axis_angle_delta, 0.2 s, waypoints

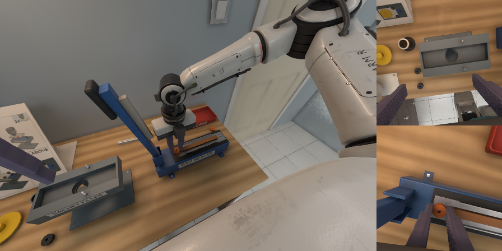R 406 -97 94, -1 4 -100, 8 -100 -4, 26. L 340 250 272, 0 0 -100, 0 -100 0, 128. Base. Head -24 47. Camera 143 -32 518, 62 -28 -73, -41 -91 0

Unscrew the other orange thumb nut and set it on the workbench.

right position: 0.0 0.0 0.0; rotation: 0.02 -0.05 1.00 27.2; gripper: 0.0
left position: 0.0 0.0 0.0
base: 0.0 0.0 0.0
head: -0.2 -0.1
